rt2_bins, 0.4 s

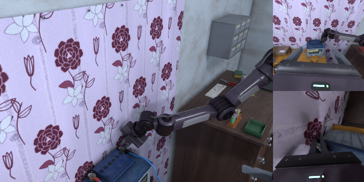R 720 -230 186, 43 -32 -85, -68 51 -53, 12. L 455 220 431, 60 -76 -25, -79 -62 -2, 110. Camera 764 599 917, -10 -87 -47, -99 11 1

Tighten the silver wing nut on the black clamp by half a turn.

0 130 127 127 128 128 128 228 128 128 128 128 128 128 0
